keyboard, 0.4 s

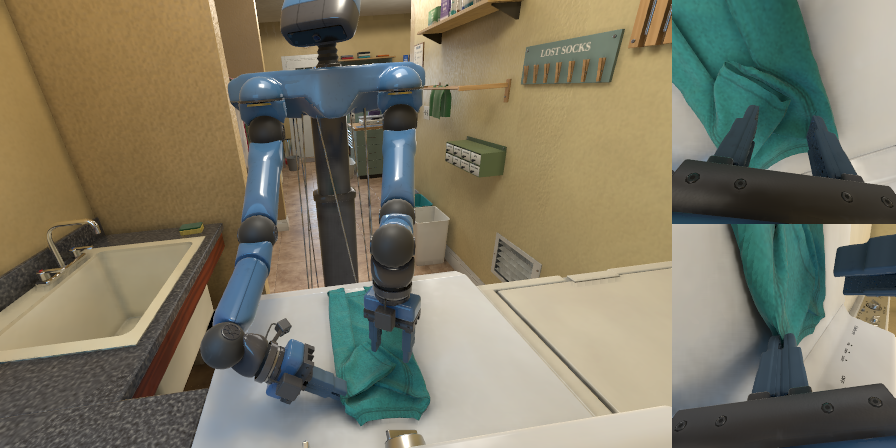R -33 510 401, 84 53 -1, 53 -84 11, 3. L 75 476 459, -1 100 -4, 87 -1 -49, 53. Base. Camera 1478, -3 40 91, 100 7 0

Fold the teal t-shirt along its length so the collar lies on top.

R> x2 L> d27 r1 s24 i2 q15 j4 x13
